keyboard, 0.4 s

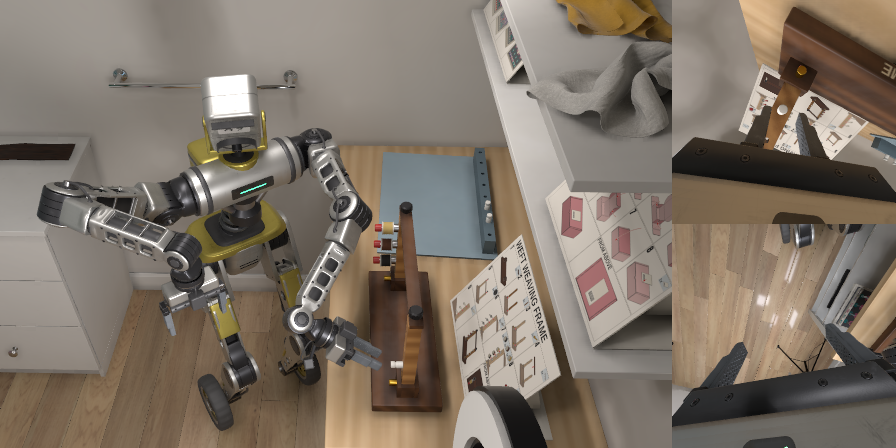R -308 1165 943, 0 100 0, 85 0 52, 110. L 92 1295 927, 86 48 -16, 3 26 96, 36. Base. Camera 1437, 0 68 73, 100 0 0

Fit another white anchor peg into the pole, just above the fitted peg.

L> a1 r3 w1
